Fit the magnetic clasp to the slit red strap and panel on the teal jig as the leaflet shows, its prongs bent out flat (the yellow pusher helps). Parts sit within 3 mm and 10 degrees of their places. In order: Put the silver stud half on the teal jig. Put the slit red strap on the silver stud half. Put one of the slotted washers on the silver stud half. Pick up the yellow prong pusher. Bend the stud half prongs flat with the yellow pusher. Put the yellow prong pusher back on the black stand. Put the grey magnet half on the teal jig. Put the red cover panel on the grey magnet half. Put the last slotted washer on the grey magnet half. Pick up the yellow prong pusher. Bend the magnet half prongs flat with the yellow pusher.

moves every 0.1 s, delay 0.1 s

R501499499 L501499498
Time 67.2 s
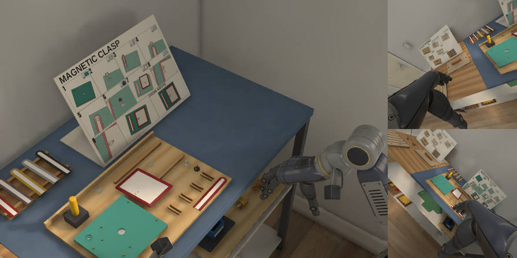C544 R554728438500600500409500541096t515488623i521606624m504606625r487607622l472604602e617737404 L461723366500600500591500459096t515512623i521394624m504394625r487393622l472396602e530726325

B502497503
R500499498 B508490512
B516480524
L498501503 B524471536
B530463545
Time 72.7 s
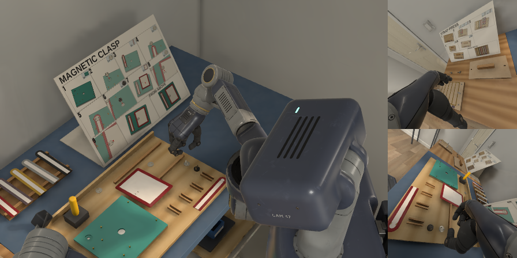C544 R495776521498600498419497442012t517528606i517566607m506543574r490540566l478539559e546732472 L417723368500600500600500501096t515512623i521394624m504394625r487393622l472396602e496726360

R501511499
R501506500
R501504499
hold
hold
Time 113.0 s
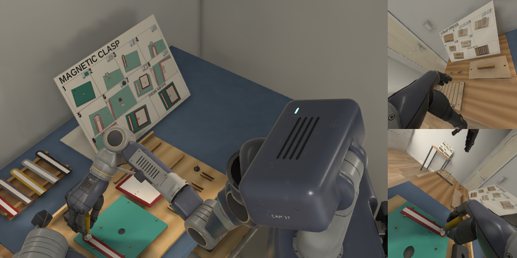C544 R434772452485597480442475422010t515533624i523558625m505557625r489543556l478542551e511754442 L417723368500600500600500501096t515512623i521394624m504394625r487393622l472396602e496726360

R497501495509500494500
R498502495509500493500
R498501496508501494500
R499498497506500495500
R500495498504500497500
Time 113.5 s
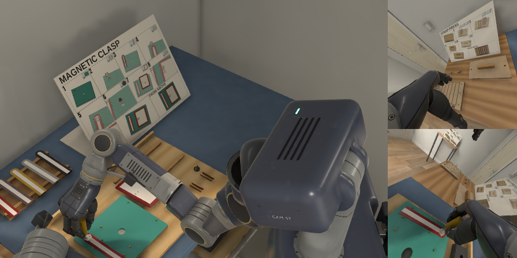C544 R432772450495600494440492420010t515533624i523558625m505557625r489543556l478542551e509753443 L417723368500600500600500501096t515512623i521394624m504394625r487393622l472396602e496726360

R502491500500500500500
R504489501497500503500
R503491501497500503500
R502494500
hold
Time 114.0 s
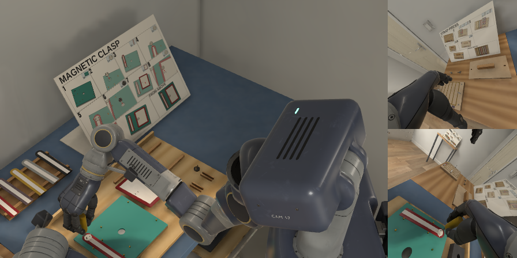C544 R433768451494600493440491420010t515533624i523558625m505557625r489543556l478542551e508752444 L417723368500600500600500501096t515512623i521394624m504394625r487393622l472396602e496726360

hold
hold
R502500501496500501500
R503502503493500502500
R504503504492500502500
R504502503492500502500
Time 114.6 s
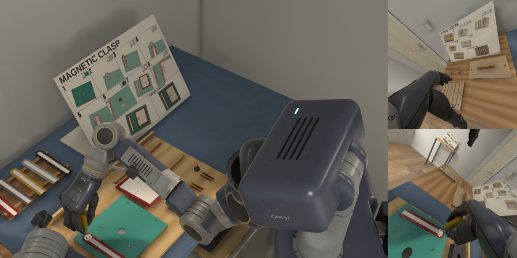C544 R433768451493599487441485421010t515533624i523558625m505557625r489543556l478542551e508752444 L417723368500600500600500501096t515512623i521394624m504394625r487393622l472396602e496726360

R503501502494500502500
R502501501496500501500
Ri498488496m500491497
R501499499
hold
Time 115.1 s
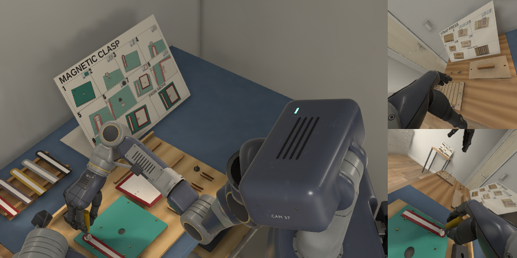C544 R434769452490597477441476423010t515533624i524558625m505557625r489543556l478542551e509752444 L417723368500600500600500501096t515512623i521394624m504394625r487393622l472396602e496726360

hold
R502500499500500502500
R502500499500500503500
R501501499
R501503499
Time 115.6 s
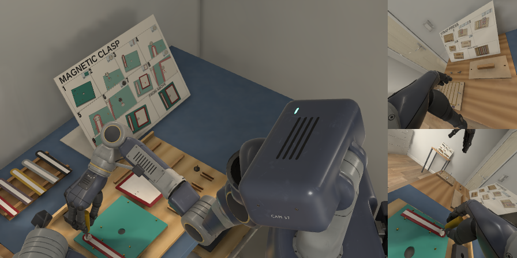C544 R434770452488597477441475423010t515533624i524558626m506557626r489543556l478542551e509753444 L417723368500600500600500501096t515512623i521394624m504394625r487393622l472396602e496726360

R501504499
R501504499
R501504498
R500504497
R499504496
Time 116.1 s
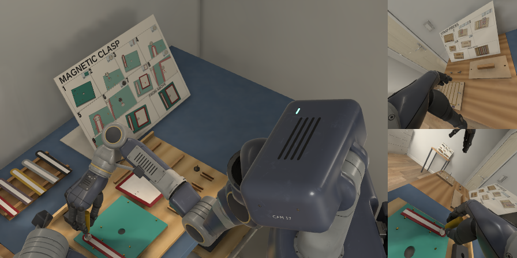C544 R434770452487597477442474423010t515533624i524558626m506557625r489543556l478542551e510753443 L417723368500600500600500501096t515512623i521394624m504394625r487393622l472396602e496726360

R498504495502499498500
R498502494507500496500
R498502493510500495500
R498502493510500495500
R498502495509500495500
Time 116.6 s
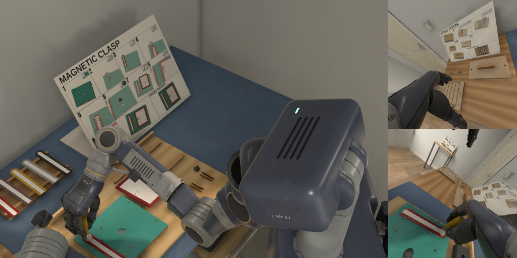C544 R433771451492599486441484421010t515533624i524558626m506557626r489543556l478542551e509753443 L417723368500600500600500501096t515512623i521394624m504394625r487393622l472396602e496726360

R499499496507500496500
R500496497504500497500
R502492500500500500500
R503489502496500502500
R503490502
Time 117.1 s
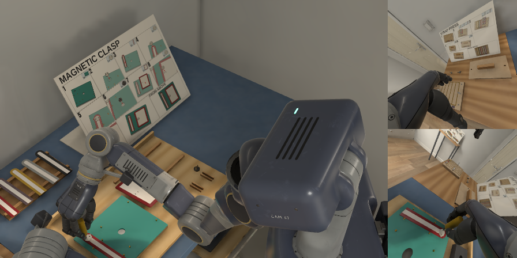C544 R432770450498600495440495420010t515533624i524558626m506558626r489543556l478542551e507752443 L416723368500600500600500501096t515512623i521394624m504394625r487393622l472396602e496726360

R502494501
hold
Rt503521493m500490495
hold
hold
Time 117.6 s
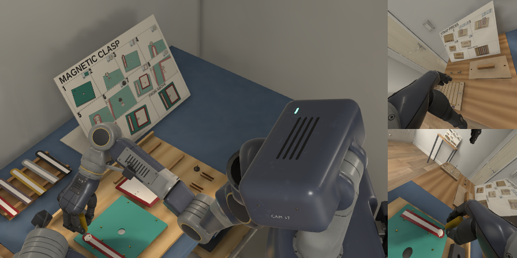C544 R433768450497600492440492420010t515533624i524558626m506558626r489543556l478542551e507752444 L417723368500600500600500501096t515512623i521394624m504394625r487393622l472396602e496726360

R498498505500501500500
R495497512500502500500
R491497520500504501500
R487497526500506501500
R486498528500506500500e491485516
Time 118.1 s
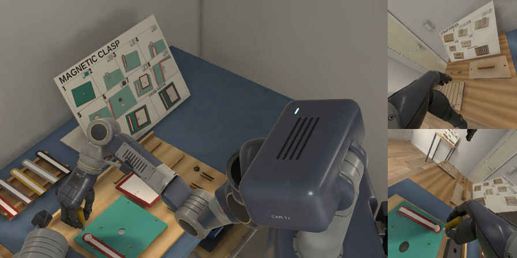C544 R430767456496600492438491422010t515533624i524558626m506557626r489543556l478542551e505749447 L417723368500600500600500501096t515512623i521394624m504394625r487393622l472396602e496726360

R487500526501506500500e492485516
R491501521501504500500
R494501514500503500500
R497501507
R499502502501500501500
